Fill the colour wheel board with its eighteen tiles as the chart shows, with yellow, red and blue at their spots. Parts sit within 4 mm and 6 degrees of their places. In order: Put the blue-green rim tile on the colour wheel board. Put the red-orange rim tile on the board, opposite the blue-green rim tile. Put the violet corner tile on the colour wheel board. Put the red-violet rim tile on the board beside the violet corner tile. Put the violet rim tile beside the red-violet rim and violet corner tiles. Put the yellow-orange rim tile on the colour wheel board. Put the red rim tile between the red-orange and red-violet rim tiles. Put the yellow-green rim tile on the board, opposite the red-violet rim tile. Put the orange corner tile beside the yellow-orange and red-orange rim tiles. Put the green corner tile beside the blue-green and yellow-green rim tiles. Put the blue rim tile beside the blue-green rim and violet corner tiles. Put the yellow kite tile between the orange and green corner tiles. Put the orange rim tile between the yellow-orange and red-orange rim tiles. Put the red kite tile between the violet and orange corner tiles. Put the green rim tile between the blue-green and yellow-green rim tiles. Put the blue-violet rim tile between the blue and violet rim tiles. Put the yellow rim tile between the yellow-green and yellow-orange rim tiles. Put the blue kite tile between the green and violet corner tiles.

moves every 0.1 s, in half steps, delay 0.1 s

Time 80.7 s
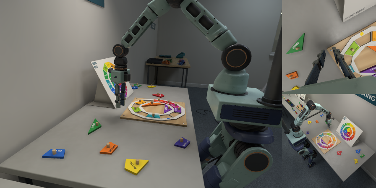C518 R472589478500600500543500590032e534459462

R416518414499460502500
R425516424500462503500
R436514436500466503500
R452512451499472502500e475538490
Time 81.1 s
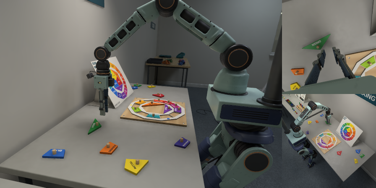C518 R456592462501600500518500598032e523469455

R470510468499482502500e483528499
R481506482499490502500e490516497
R491502492e495506496
R497502497
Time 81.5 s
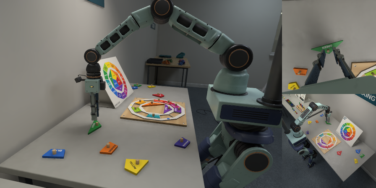C518 R447595452501600500499500600032e519475453

hold
hold
R508516499
R515530497
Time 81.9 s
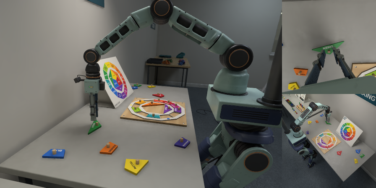C518 R446595451500600500499500600032e519476453

R514536496
R508530496502500501468
R504516498
hold
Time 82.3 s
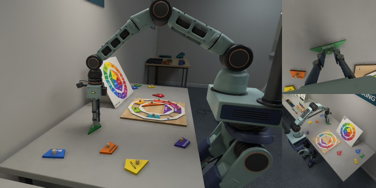C518 R449601451500600500499500600032e518477453

R500500500
hold
hold
R500496500
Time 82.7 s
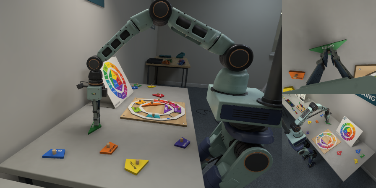C518 R449603451500600500499500600012e518477453

R500470500
R503444503500504500500
R514434509500520500500
R525446517499538502500
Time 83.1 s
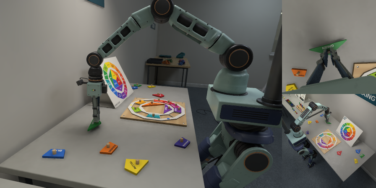C518 R449596451499600500500500600011e520473452

R540462527500552503500
R552476537500560503500
R561490542500564503500
R569498548500566503500
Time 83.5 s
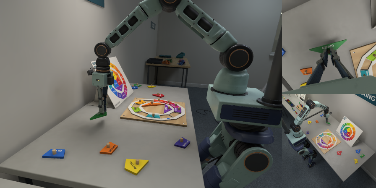C518 R457588456497600501535500594011e528462452

R572500548503564503500
R572498548504564501500
R570500547504564501500
R569500548502564501500
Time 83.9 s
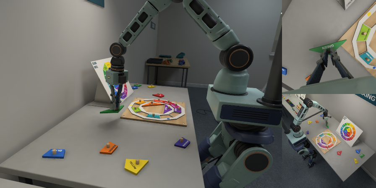C518 R472587467496600504575500566011e535454450

R569502548503564500500
R571502549504564501500
R569506548506564499500
R569508548506564499500
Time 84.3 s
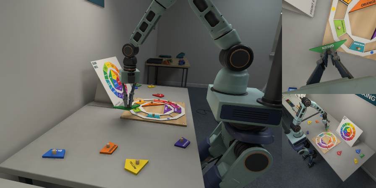C518 R486587476498600507596500529011e540449448

R568510547504564498500
R568510547504564498500
R564510544504564498500
R557508541504562498500
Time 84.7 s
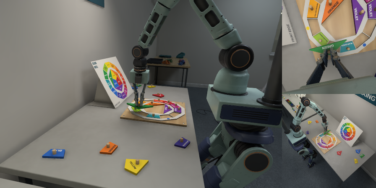C518 R501589486502599511598500480011e540448447

R548508533504556498500
R538508526503546497500e492506507
R525506517503530497500
R514504511501516498500
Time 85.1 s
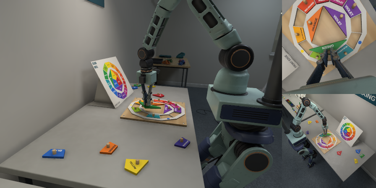C518 R512591494508599511580500440011e539450448

hold
hold
hold
R502512501
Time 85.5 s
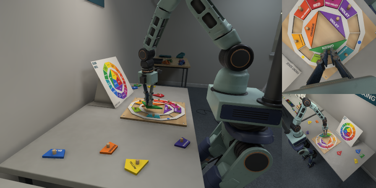C518 R515592496510599511573500432011e539450449

R504524501
R503528500498500499500
R502522501
R499516502
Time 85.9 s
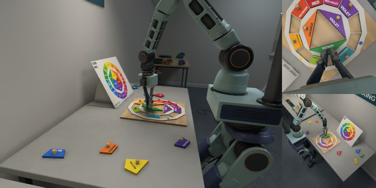C518 R515596496511599510573499432011e536453450

R498510499
R497504495
R497502495497500503500
R500504497494500508500
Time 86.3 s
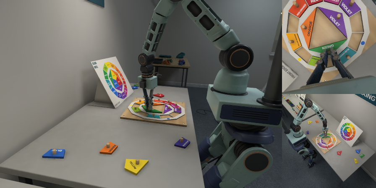C518 R515598496511599510573499432011e535454451

R502506501487500513500
R503506503486500511500
R503506503487500510521
R502502501
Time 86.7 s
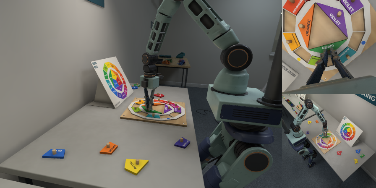C518 R515599497503600503573499432011e539452460

R502498501499500502500
hold
hold
hold
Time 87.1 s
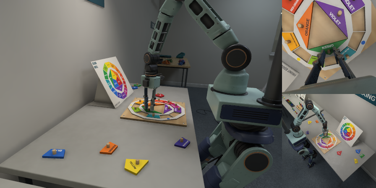C518 R516599497501600500573499432033e542452464

hold
hold
hold
R498480499
R495460496
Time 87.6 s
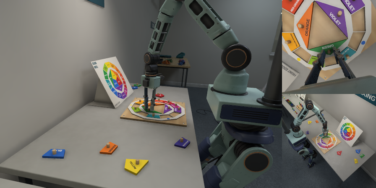C518 R516599497501600500573499432033e542452464

R485456483499496502500
R471466466497492503500
R450476447495492503500
R433484430493490505500
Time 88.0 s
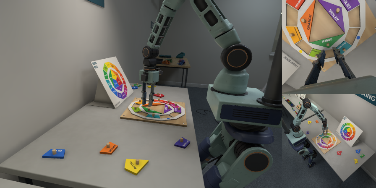C518 R512591493499600499575500434033e546447459

R423494417493488505500
R415498408493488505500
R412500405493490505500
R410500404493490505500
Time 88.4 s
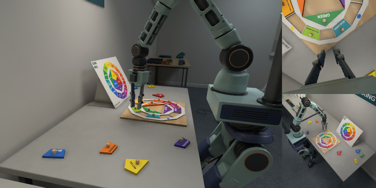C518 R494589473496600494581499441033e542448451

R412500405493488505500
R413500407493488505500
R412500405493488505500
R412500405493488505500
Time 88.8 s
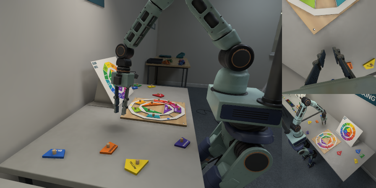C518 R477589456495599489585499447033e535452443

R412500408492490507500
R412500408492490507500
R413500407493490505500
R413502407493488505500
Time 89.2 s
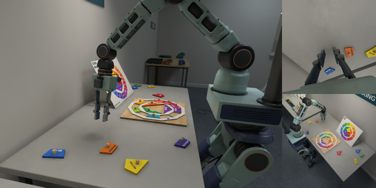C518 R456589433493598483590499456033e527461436

R411508407492488507500
R412514408491490505500
R417518412492490504500
R426518422493490505500
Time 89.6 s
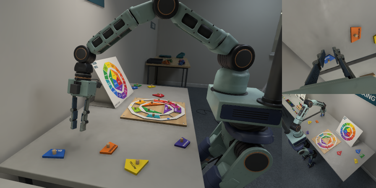C518 R439590415492597478593499463033e518474429

R439516438493490505500
R451514453493492505500
R465512470
R479508481497498503500
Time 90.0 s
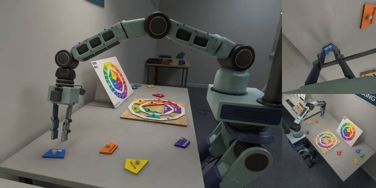C518 R424594399492596473595499470033e511492425

hold
R498500499
R500498500499500502500
hold
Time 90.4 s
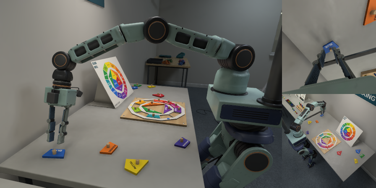C518 R423595398492596473596500471033e510496425

R498500499
R500506487
R502514478
R502524476500498500500
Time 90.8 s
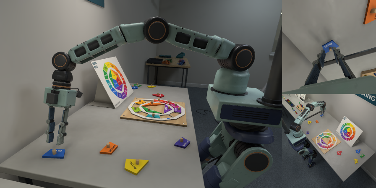C518 R423596396491596472596500471033e510496424

R501530483
R500530490
R501524496500500500467
R501514498
